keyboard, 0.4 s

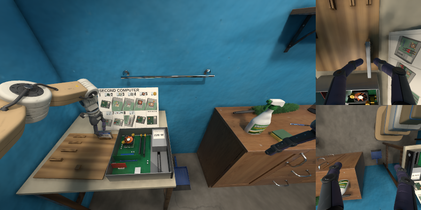R 393 285 149, 0 100 0, -99 0 11, 126, tips 0 -74 146, 0 74 147. L -347 530 425, 0 100 -3, 3 3 100, 24, tips 0 20 146, 0 -20 147. Base. Camera 1394, 0 61 80, 100 0 0

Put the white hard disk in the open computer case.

L> a1 f4 w1 x6 thumb 0 -4 0 index 0 5 0
